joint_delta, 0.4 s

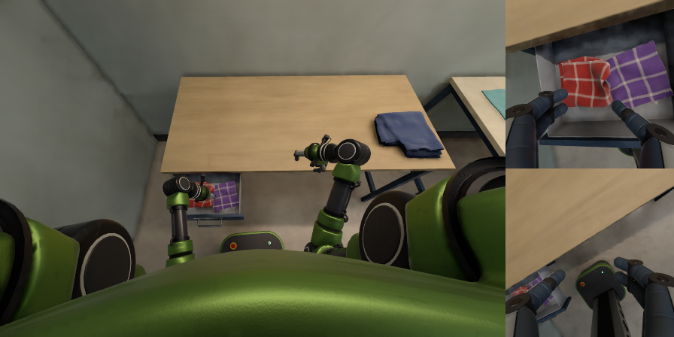R joints 21 -11 134 44 -100 113, 414 -257 1032, 20 0 -98, -49 -87 -10, 70, tips 0 -44 145, 12 42 146, -12 43 147. L joints 8 -19 112 29 -94 61, 377 223 848, 28 15 -95, -28 -93 -23, 63, tips 0 40 145, 12 -40 147, -12 -39 146. Torso joints 722. Base. Camera 92 -5 1706, 42 -3 -91, -8 -100 0

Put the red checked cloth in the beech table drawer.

R500500500500500500501t500501500i500500500m500500500 L504535414499543472486t500492500i500508500m500508500 B500500500
